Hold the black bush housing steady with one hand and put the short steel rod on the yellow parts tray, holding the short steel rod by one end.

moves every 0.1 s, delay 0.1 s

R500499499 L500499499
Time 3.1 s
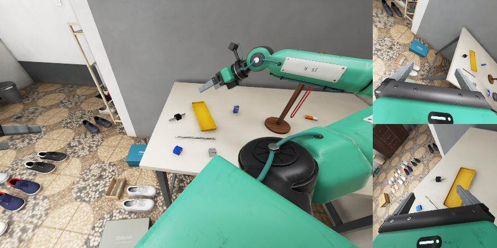C543 R522576386435568534566528570110e629538307 L386572315517565574591461514110e358592202

R500501499 L500501499
R500506498e500507501 L500507498e500508500
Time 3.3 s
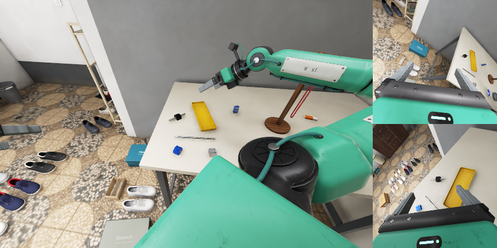C543 R522576386435568534566528570110e629538307 L386572315517565574591461514110e358592202

R500513498e500516501 L500514498e500516500
R500519498e500521501 L500520499e500521500
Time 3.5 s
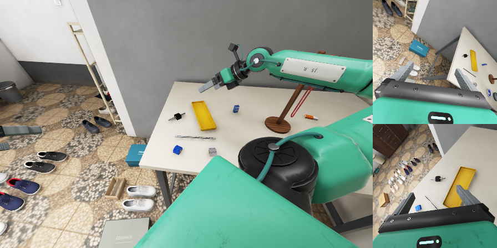C543 R522576386435568534566528570110e629537307 L386572315517566574591461514110e358591202

R500524499e499520501 L500524499e501523499
R500525499e499520501 L500524498e501524499
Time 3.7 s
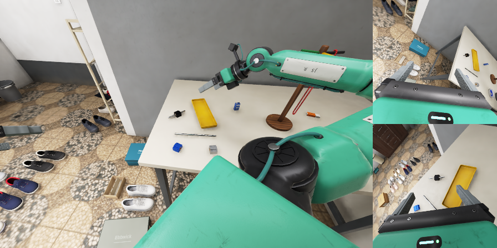C543 R522576385435568534566528570110e629537307 L386573315517566574591461514110e358591201

R500522499e500522501 L500522498e501523500
R500520498e500522501 L500520499e500521500
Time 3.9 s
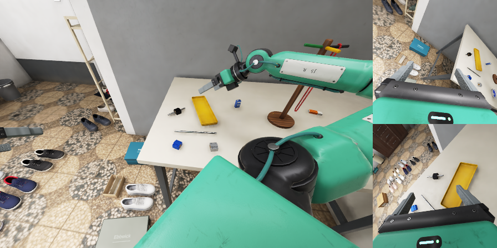C543 R522577386435568534566528570110e629536307 L386574315517566574591461514110e358592201

R500519498e500521501 L501519499e500521501
R500519499e500521501 L500520499e500521501
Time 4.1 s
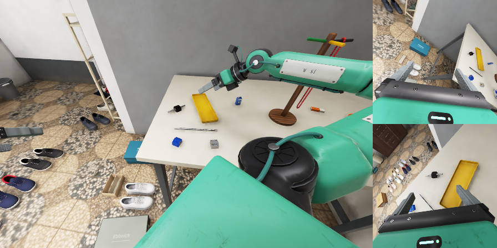C543 R522577386435568534566528570110e629537307 L386574315517566574591461514110e358592201

R501519499e500521501 L500520499e500521500
R500519499e500520501 L500519499e500520500
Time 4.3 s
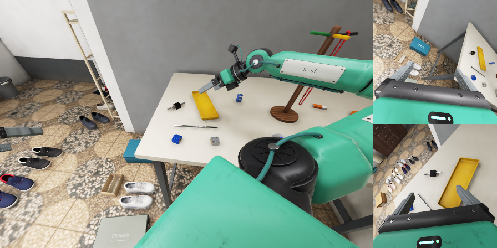C543 R522577386435568534566528570110e629536307 L386574315517566574591461514110e358592201

R500519498e500520501 L500518498e500520500
R500517498e500520501 L500517498e500520501
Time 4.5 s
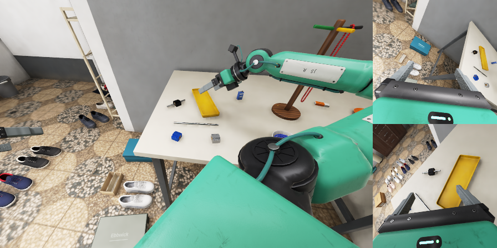C543 R522577386435568534566528570110e629537307 L386574315517565574591461514110e358592201

R500512499e500520501 L500513499e499517503
R500505499e499512502 L500506499
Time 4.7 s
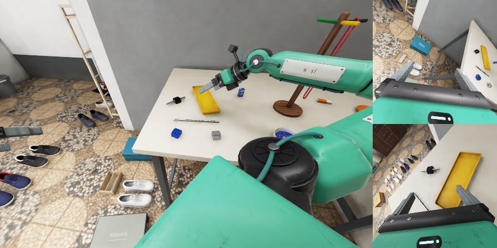C543 R522577385435568534566528570110e629537307 L386573315517565574591461514110e358592201

hold
hold
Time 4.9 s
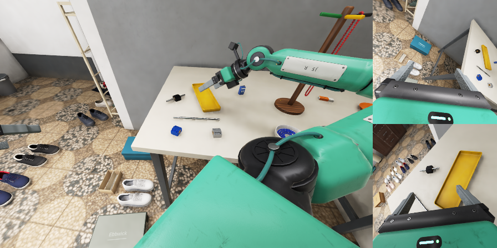C544 R522575385435568534566528570110e629538307 L386571315517565574591461514110e358592202

hold
hold
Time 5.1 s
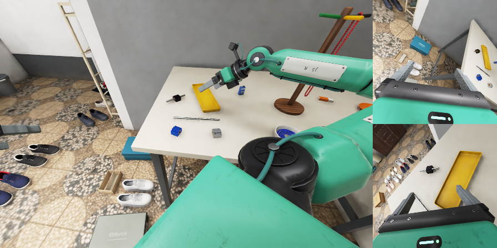C543 R522575386435568534566528570110e629538307 L386572315517565574591461514110e358592202

R497497506502493500460 L511500507503499500465
R494493513504485501460 L523499515505498501500
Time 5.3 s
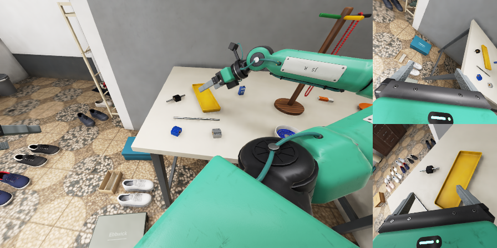C543 R522575386435568533565528571109e629538307 L386572315517565574591461514110e358592202

R493492516504482502460 L533500524507498502500
R493492516504482501500 L538499528508498502500
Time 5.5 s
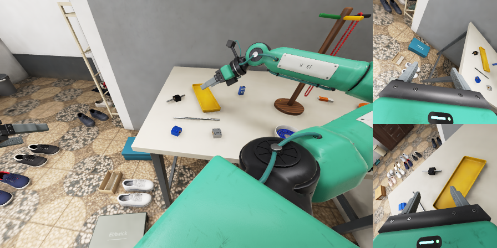C543 R521574389430567527555526579067e628542312 L392572319515562577591461514076e359593205

R493492515505482501500 L541499529508499503500
R493492515505482501500 L541499530508500503500
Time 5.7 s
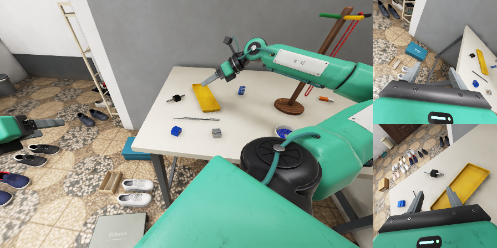C543 R519572393427565519543524587060e626546317 L401572326513558581591461513075e361595211

R493492515505483502500 L542500531508501503500
R492493515504483502500 L542500531508502504500
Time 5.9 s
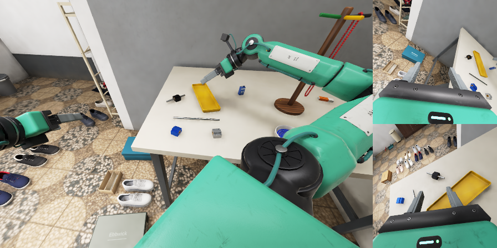C543 R518571396424564511531521593060e624549323 L410572333512553584592463510075e364596219

R492493516504482501500 L542500532507503505500
R492493516505482501500 L541500532507504505500
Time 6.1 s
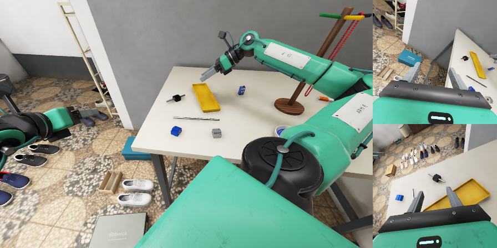C544 R516570400422563502518519597060e621551329 L419572340512549586594465507075e369598226

R492494515505483501500 L541500532507505504500
R492496514504483501500 L541501532506506505500
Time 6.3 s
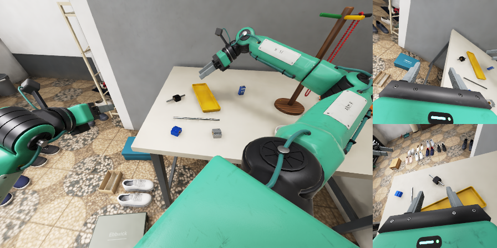C544 R514568404422562494504515599060e616553336 L428572347513545588595469502075e373599234

R492497514504482501500 L541502533505507505500
R492499514505482501500 L541502533505507505500
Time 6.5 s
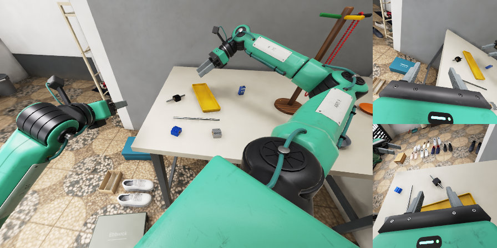C544 R513568407423562485491512599060e612554342 L438573354516542589596472496075e378599241

R491500513505483501500 L541503533505508505500
R490502510504483501500 L540503533505510506500e522492527
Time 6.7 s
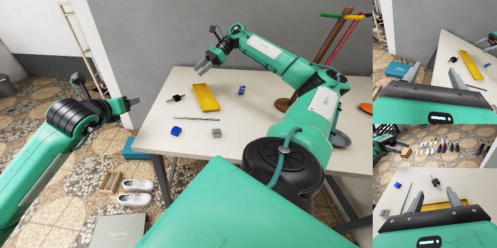C544 R511568410425562477477509597060e606556348 L447574362519540590597476490075e384598247

R489507507504482501500 L540505534505511506500e521489525
R489512505504482501500 L539506534505512506500
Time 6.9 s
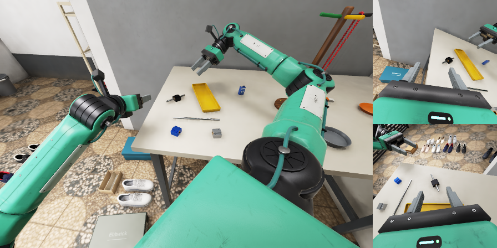C544 R509569413428562469465506593060e600557353 L456575369524538589597481482075e389597253

R490517501504485501500 L539507534505513506500
R491519496504488501500 L537509534504514506500
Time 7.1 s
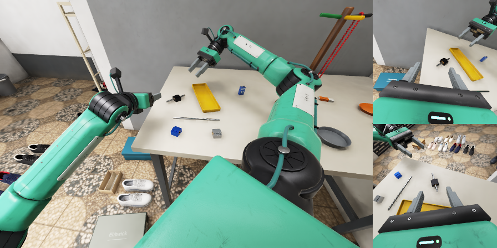C544 R507572414432562461453502588060e594559358 L465577377531536588595486473075e394594259

R495512496502493500500 L534511533504516506500
R498503497501497500500 L530513530504516506500
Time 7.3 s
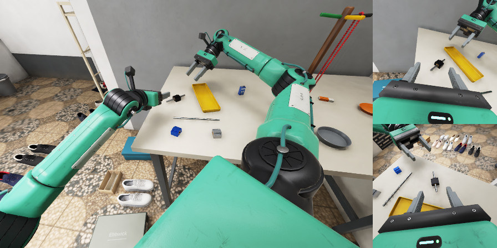C544 R505577413435563458446500584060e591559360 L473579384539535585592492462075e399591264

L522515523503515505500
L514514516503512504500
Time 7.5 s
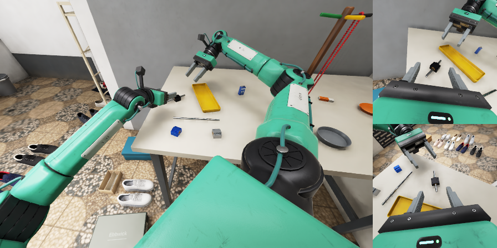C544 R504577413435563457445500583060e590560360 L480582391547535581587497451075e404587268

L505508509502507502500
hold
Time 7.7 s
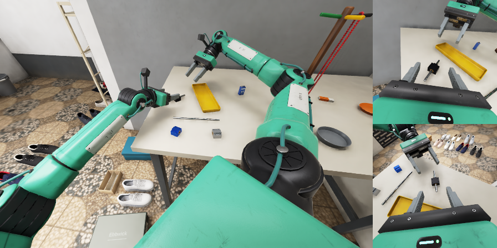C544 R504577413435563457445500583060e590560360 L482585394553534578583500444075e407585271

hold
hold
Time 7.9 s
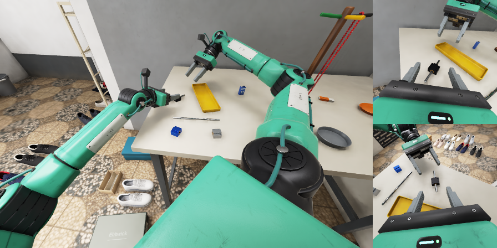C544 R504577413435563457445500583060e591560360 L482586394553534577582500443075e408585271

R500499499
hold
L500498498
R500498498 L500498497
